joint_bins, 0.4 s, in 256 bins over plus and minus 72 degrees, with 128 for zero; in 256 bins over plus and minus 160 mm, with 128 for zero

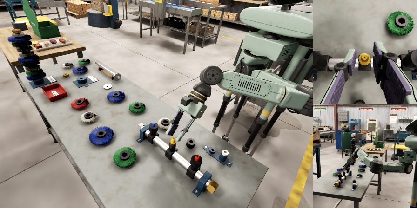R joints -68 99 78 110 -70 -76 122, 823 125 148, 62 13 -77, 20 -98 0, 28. Torso joints 536. Base. Camera 1126 441 617, -44 -66 -61, -85 52 5

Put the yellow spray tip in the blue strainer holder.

128 126 130 129 130 129 127 21 128 128 128 128
